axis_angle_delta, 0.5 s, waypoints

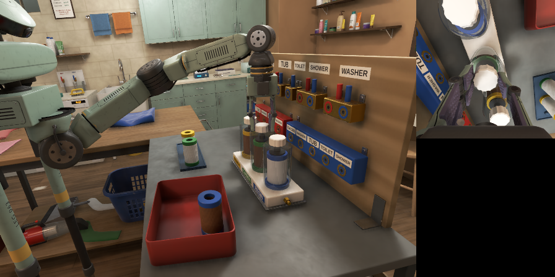R 838 -44 193, 0 0 -100, -97 24 0, 42. Base. Camera 597 -746 435, 9 93 -35, 99 -13 -9

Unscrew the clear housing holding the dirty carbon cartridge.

position: 0.0 0.0 0.0; rotation: 0.00 0.00 1.00 38.1; gripper: 5.2
base: 0.0 0.0 0.0
